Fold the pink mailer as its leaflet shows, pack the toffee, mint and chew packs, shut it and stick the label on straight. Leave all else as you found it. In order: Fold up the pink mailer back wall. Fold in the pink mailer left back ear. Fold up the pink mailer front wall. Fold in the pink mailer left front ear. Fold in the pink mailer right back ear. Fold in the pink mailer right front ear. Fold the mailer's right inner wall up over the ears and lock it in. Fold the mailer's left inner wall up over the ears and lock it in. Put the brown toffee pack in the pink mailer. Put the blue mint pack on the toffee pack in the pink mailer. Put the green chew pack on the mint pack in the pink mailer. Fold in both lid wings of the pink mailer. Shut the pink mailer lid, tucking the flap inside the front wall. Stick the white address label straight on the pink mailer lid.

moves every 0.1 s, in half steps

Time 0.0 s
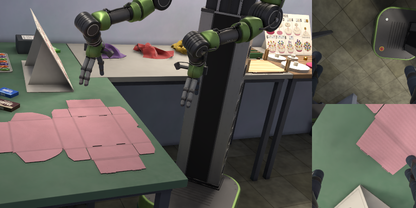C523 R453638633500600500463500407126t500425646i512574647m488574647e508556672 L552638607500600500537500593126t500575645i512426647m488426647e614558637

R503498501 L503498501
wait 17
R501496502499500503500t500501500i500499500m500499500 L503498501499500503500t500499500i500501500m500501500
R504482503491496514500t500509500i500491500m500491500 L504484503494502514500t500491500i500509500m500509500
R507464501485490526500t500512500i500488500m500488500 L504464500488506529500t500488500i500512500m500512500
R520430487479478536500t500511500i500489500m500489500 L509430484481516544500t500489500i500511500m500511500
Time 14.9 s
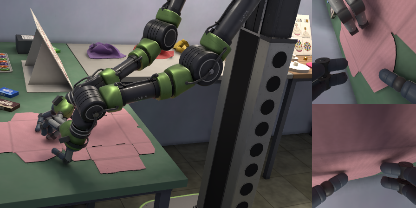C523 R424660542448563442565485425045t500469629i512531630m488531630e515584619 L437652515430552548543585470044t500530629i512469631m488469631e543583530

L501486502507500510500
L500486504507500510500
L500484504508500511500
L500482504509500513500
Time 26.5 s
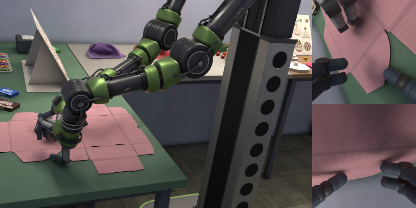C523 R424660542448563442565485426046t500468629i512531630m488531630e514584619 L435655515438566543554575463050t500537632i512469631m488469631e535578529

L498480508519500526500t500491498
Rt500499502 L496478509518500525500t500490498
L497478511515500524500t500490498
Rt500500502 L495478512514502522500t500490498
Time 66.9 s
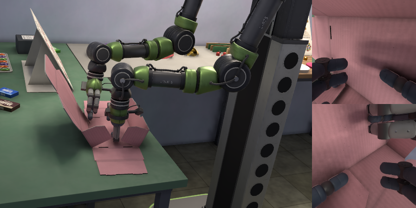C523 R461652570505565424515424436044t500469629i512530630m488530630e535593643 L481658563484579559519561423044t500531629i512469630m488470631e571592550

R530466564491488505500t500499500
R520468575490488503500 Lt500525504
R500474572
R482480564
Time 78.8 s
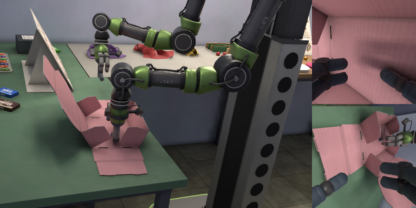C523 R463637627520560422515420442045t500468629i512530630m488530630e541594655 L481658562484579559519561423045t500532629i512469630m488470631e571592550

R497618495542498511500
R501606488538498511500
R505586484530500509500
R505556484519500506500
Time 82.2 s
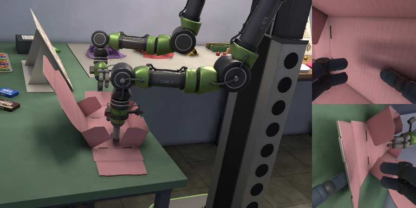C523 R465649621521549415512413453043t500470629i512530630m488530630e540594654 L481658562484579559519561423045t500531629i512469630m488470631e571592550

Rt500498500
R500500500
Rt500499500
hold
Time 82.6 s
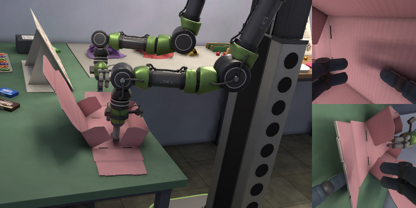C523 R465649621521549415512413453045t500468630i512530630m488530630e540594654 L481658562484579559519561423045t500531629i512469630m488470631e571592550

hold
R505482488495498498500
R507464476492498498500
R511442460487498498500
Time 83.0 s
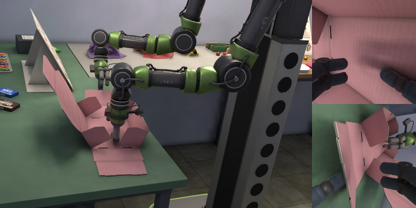C523 R466645619522546414511411455046t500468630i512530630m488530630e541594654 L481658562484579559519561423045t500532629i512469630m488470631e571592550

R513430452485498497500t500501500
R516424441484498495500
R518426431483500493500
R519432422484500495500
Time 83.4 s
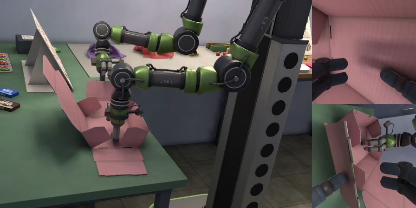C523 R468633609523538410509408463045t500468629i512530630m488530630e543594654 L481658562484579559519561423045t500532629i512469630m488470631e571592550

R521440416485500497500t500501500
R524454410487500498500
R527466402
R528482399494500497500
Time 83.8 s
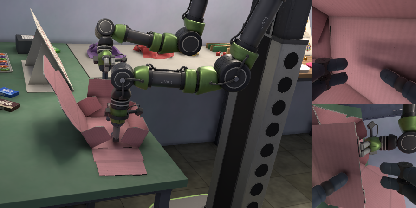C523 R472625593524532408508405469045t500468630i512530630m488530630e545595653 L481658562484579559519561423045t500531629i512469630m488470631e571592550

R523492408
R507490471 Lt500518505
R489484542500500500500
R473490598506500503500
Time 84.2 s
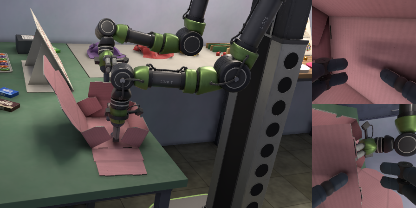C523 R474624588524531408508405470045t500469630i512530630m488530630e546595652 L481658562484579559519561423045t500531629i512469630m488470631e571592550

R468504622514500504500
R465522630523500506500
R466532627529500507500
R471532611529500507500
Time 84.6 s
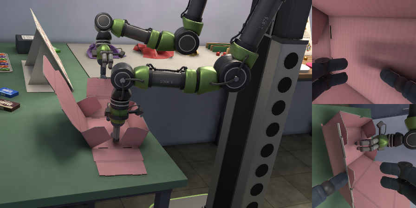C523 R468627611522543413511410458044t500469630i512530630m488530630e543594653 L481658562484579559519561423045t500531629i512469630m488470631e571592550

R477528592523498506500
R479524579521498505500
R482522569515500503500t500499500
R487514548513500502500
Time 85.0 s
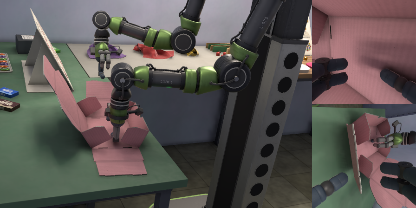C523 R464631625521553418513415449045t500469630i512530630m488530630e540594655 L481658562484579559519561423045t500531629i512469630m488470631e571592550

hold
hold
hold
R500500500500500500500
hold
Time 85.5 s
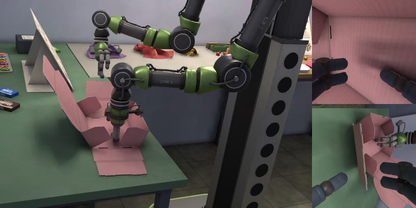C523 R464631627521555419514416447045t500468629i512530630m488530630e540594655 L481658562484579559519561423045t500531629i512469630m488470631e571592550

R494514501500498500500 L506510503
R483536507503492501500 L506494499
R473554510503488501500 L507466496504500500500t500517505
R470564512503486501500 L507430496500500504500
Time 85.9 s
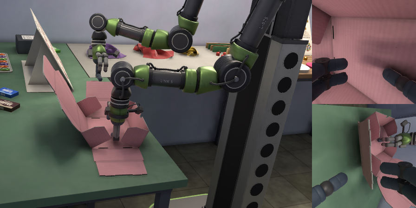C523 R461636628524555420516416447045t500468629i512530630m488530630e537594655 L481656562485579559519561423052t500538633i512469630m488470631e572592550

R468568513504484503500 L506398499492500511500t500509502
R471568513505484502500 L508376502483500518500t500492498
R477556512504488503500 L517386498488488516500t500486495
R486534508504492503500 L533412485507468510500t500487495
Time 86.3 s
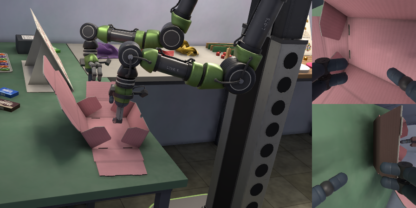C523 R456646630530556423520417448045t500468629i512530630m488530630e528591656 L481641562479581554515558420056t500542634i512469630m488470631e577593551

L542442473532444501500t500492497
L547462468554424494500
R502500499 L547474468565410486500
L547482470571404480500
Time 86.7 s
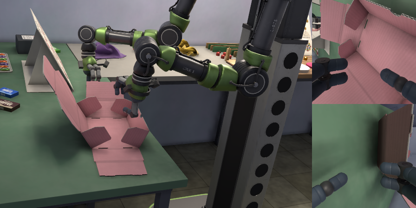C523 R455649630532557424522418447045t500468629i512530630m488530630e527591656 L488630557457569559543573447045t500532630i512469630m488470631e588595550

L547490470572404473500
L547500470572406466500
L546512471574410460500
L542520473576414455500
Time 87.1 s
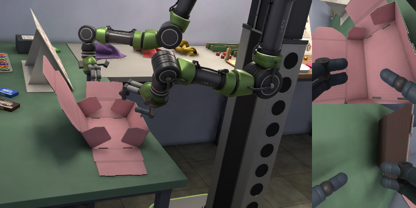C523 R455649630532557424522418447045t500468629i512530630m488530630e527591656 L495629552436554554569572510045t500532630i512469630m488470631e598595552

L541528476577416452500
L540530477578420447500
L536530478575428449500
L529526482566440453500
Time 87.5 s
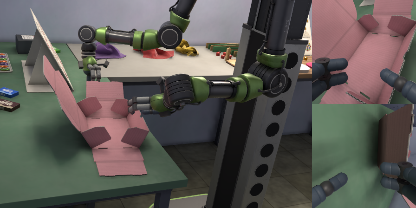C523 R455649630532557425522418447045t500468629i512530630m488530630e527591656 L500633548428552546568539562045t500532630i512469630m488470631e603595556

L522522486553454463500
L517516489538468473500
L512510493526480484500
hold
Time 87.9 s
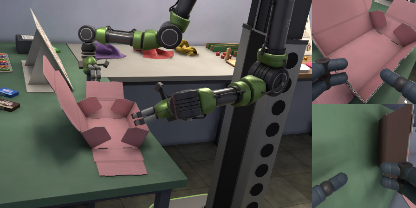C523 R455649630532557425522418447045t500468629i512530630m488530630e527591656 L504637546428555543552503585045t500532630i512469630m488470631e604595558

L504502500505496497500
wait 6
R503498501
hold
hold
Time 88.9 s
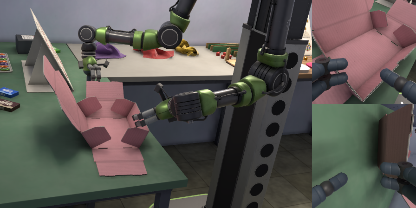C523 R455649630532557425522418447045t500468629i512530630m488530630e527591656 L504637546428555543551500586045t500532630i512469630m488470631e604594558

B501504495
B503516480
B506530464
B508538454
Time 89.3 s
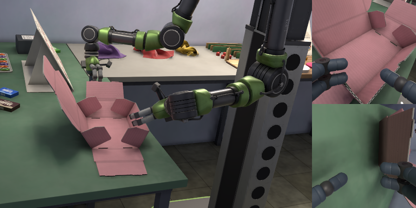C523 R458649633527557422519418446045t500468629i512530630m488530630e531591653 L501637546430555546556500583045t500532630i512469630m488470631e602595551

B508536457
B506526470
B502511487
R499502512
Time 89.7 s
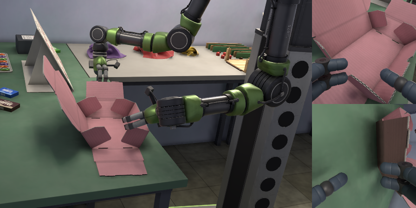C523 R463649631520558421514419444045t500468629i512530630m488530630e537591647 L498637540435554553563499578045t500532630i512469630m488470631e599595538

hold
hold
hold
hold
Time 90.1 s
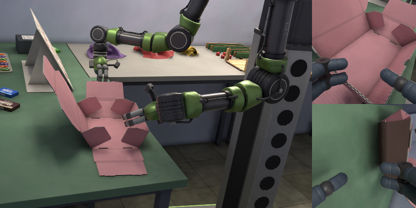C523 R462649634520557420514418445045t500468629i512530630m488530630e537591648 L498637543435555553563500578045t500532630i512469630m488470631e599594539

L501500493
hold
hold
hold
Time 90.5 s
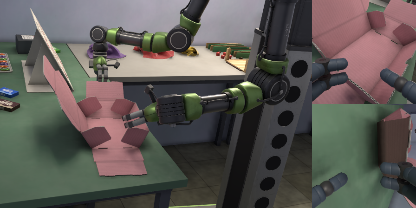C523 R462649633520558421514418444045t500468629i512530630m488530630e537591648 L498637542435554553563500578045t500532630i512469630m488470631e599595539

Lt500506503i500495503m500495503
Lt500525510i500476510m500475510
Lt500549508i500449508m500449508
Lt500560495i500440497m500440497
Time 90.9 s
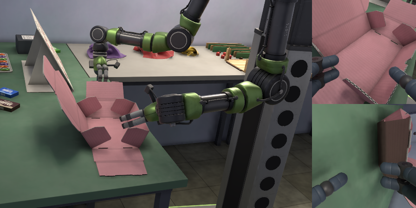C523 R462649633520557421514418444045t500468629i512530630m488530630e537591648 L498637542435555553563500578075t500547637i512455638m488455639e599595539

Lt500544489i500453487m500453487
hold
Lt500510493
hold
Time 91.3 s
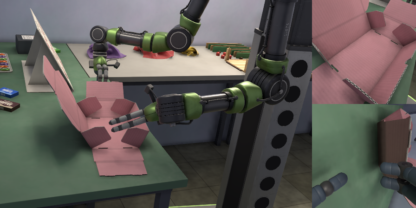C523 R462649633520557421514418444045t500468629i512530630m488530630e537591648 L498637542435555553563500578126t500599630i512401631m488401631e599595539

L502500499m500497498
L496518505500504500500
L487540514500510500500
L459544517500516500500
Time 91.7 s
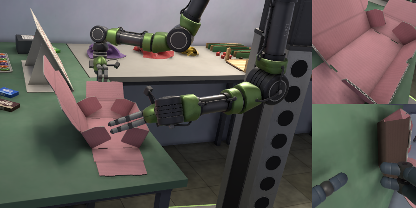C523 R462649633520557421514418444045t500468629i512530630m488530630e537591648 L497639543436555554564500577126t500602628i512401631m488398629e597595538

L425532517500520500500
L420516516500518500500
L439508517500514500500
L469508514500508500500
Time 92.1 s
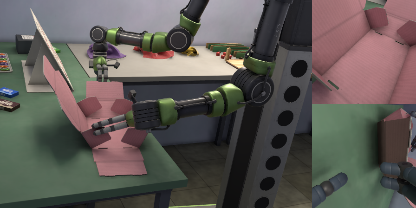C523 R462649633520558421514418444045t500468629i512530630m488530630e537591648 L486644546442554561572500569126t500602628i512401631m488397628e584595532

L490508507
L512508505
L529504507
L544506510i500497498
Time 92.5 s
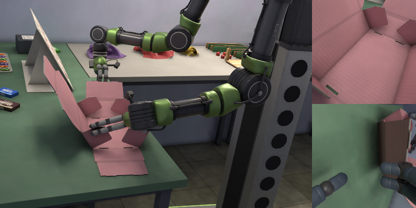C523 R463649633520557421514418444045t500468629i512530630m488530630e537591648 L486646547443554561573500568126t500602628i512401631m488397628e583595532

L552508513i500496497
L552514513
L547518511
L536516508
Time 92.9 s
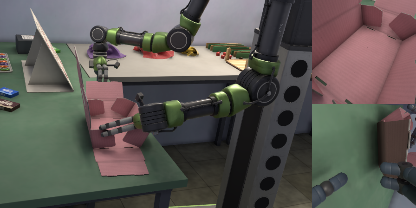C523 R462649633520557421514418444045t500468629i512530630m488530630e537591648 L494647550443554561573500568126t500602628i512397628m488397628e590595534

L521512505i500499499
L510508502
hold
Lm500501501
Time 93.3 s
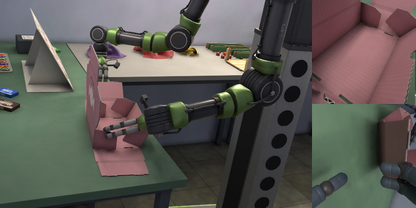C523 R462649633520557421514418444045t500468629i512530630m488530630e537591648 L496649550442554561573501568126t500602628i512397628m488397628e592595535

hold
hold
Lt500484512
Lt500479514
Lt500479513
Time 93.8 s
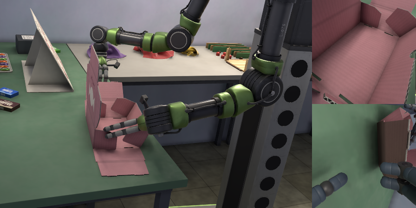C523 R462649633520557421514418444045t500468629i512530630m488530630e537591648 L496649550442554561573501568126t500590637i512397628m488397628e593595535

Lt500481509
Lt500484506
Lt500485504
Lt500485503
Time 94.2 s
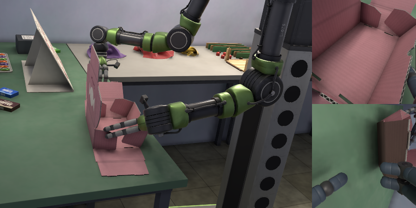C523 R462649633520557421514418444045t500468629i512530630m488530630e537591648 L496649550442554561573501568126t500569646i512397628m488397628e593595535

Lt500485502
Lt500485501
Lt500487500
Lt500489499
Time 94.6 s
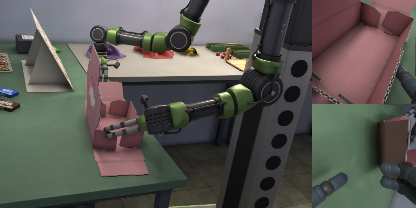C523 R462649633520557421514418444045t500468629i512530630m488530630e537591648 L496649550442554561573501568126t500553647i512397628m488397628e593595535

Lt500495498i500501500
Lt500497497
Lt500498497
Lt500496498i500499499
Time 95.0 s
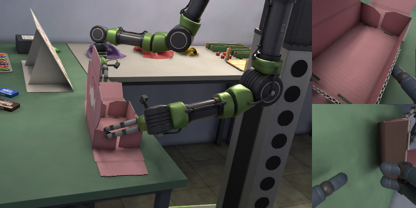C523 R462649633520557421514418444045t500468629i512530630m488530630e537591648 L496649550442554561573501568126t500549644i512399630m488397628e593595535

hold
Lt500496502
Lt500498503
Lt500497504
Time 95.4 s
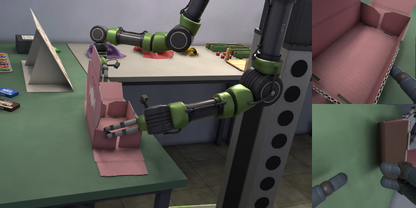C523 R462649633520557421514418444045t500468629i512530630m488530630e537591648 L496649550442554561573501568126t500547645i512399629m488398629e592595535

Lt500499503
hold
hold
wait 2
Lt500497497i500501500
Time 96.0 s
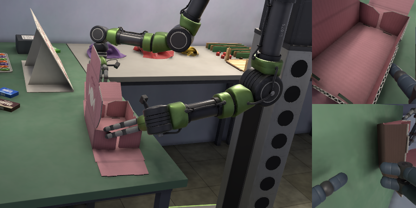C523 R462649633520557421514418444045t500468629i512530630m488530630e537591648 L496649550442554561573501568126t500547648i512399629m488398629e592595535

hold
hold
Lt500499499i500498498
Li500497498
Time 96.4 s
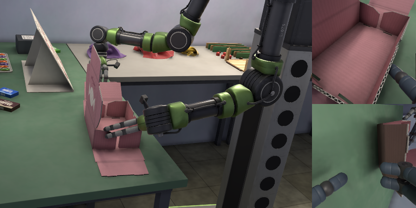C523 R462649633520557421514418444045t500468629i512530630m488530630e537591648 L496649550442554561573501568126t500546645i512400630m488398629e592595535

Li500497497
hold
hold
hold
Lt500490501i500502501
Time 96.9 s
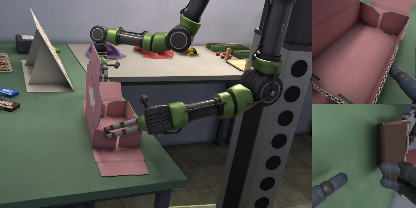C523 R462649633520557421514418444045t500468629i512530630m488530630e537591648 L496649550442554561573501568126t500546645i512400630m488398629e592595535

Lt500485501
Lt500483500
Lt500484499
Lt500488498
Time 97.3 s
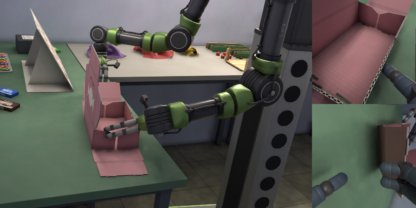C523 R462649633520557421514418444045t500468629i512530630m488530630e537591648 L496649550442554561573501568121t500537646i512400630m488398629e593595535

Lt500495498
hold
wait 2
L502500499501502497500
L503498496501504497500
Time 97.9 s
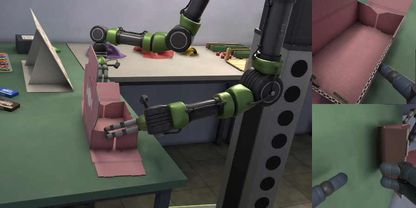C523 R462649633520557421514418444045t500468629i512530630m488530630e537591648 L496649550442554561573501568115t500532644i512401631m488398629e593595535

Lt500511501i500502501
L503496496504504498500t500520501
Lt500523500
hold
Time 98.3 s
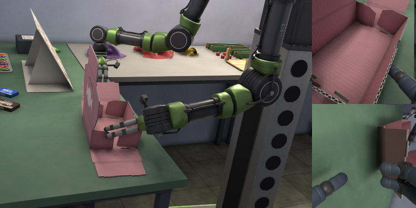C523 R462649633520557421514418444045t500468629i512530630m488530630e537591648 L496648550444554562575500567126t500549646i512403632m488398629e592595535

Lt500497500
Lt500489500
Lt500484500
Lt500479499
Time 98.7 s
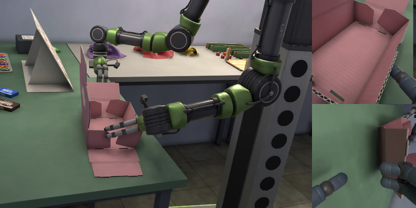C523 R462649633520557421514418444045t500468629i512530630m488530630e537591648 L496648550444554563575500566126t500544645i512404632m488398629e591595535

Lt500479498
hold
L502500499t500501500
Lt500516502
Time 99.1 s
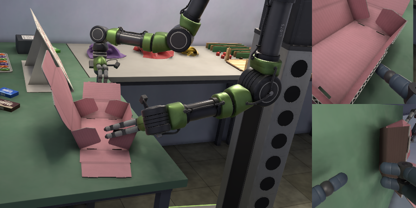C523 R462649633520557421514418444045t500468629i512530630m488530630e537591648 L496648550444554563575500566108t500526644i512404632m488398629e591595535

Lt500523502
Lt500512501
L502498499t500502500
Lt500496499
